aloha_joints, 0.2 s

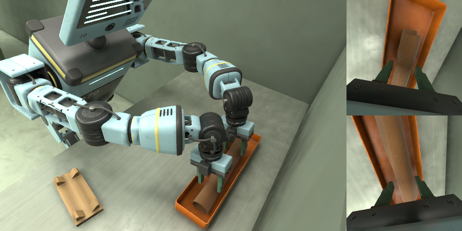R joints 128 2 -86 38 83 -87 -55, 717 -79 52, 20 -1 -98, 98 2 20, 55. L joints 133 7 -100 46 -85 81 -51, 713 102 53, 21 0 -98, 98 2 21, 55. Torso joints 320. Base. Camera 830 -510 667, -41 64 -64, 80 59 8
[2.315, 0.129, -1.738, 0.798, -1.480, 1.421, -0.890, 0.50, 2.228, 0.033, -1.507, 0.662, 1.443, -1.518, -0.960, 0.50, 0.320, 0.000, 0.000, 0.000]

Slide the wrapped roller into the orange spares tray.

[2.363, 0.162, -1.720, 0.860, -1.458, 1.477, -0.869, 0.50, 2.266, 0.070, -1.483, 0.741, 1.455, -1.583, -0.922, 0.50, 0.320, 0.000, 0.000, 0.000]
